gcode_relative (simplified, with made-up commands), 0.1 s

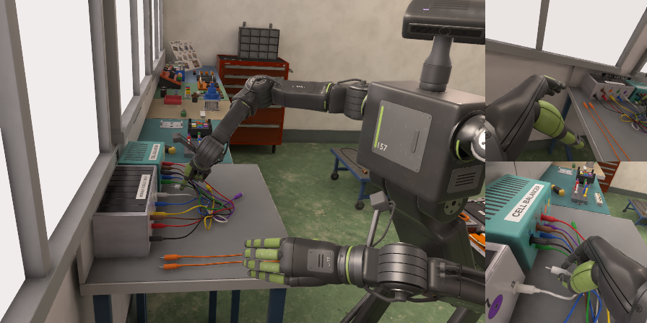R 515 -453 51, 39 -22 -89, -51 -86 0, 1, tips 15 35 124, 16 58 125, 6 45 63, -10 42 56, -22 41 51. L 526 161 191, -2 -85 -53, -96 17 -23, 96, tips 15 12 123, 21 -106 124, 4 -106 125, -13 -107 122, -28 -104 102. Base. Camera 872 685 602, -42 -83 -36, -90 42 6

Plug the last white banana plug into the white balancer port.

T1 G91 G1 X-2.5 Y-0.7 Z5.1 A-0.2 B-0.1 C-3.9 S0.0
T2 G91 G1 X0.1 Y0.4 Z-0.1
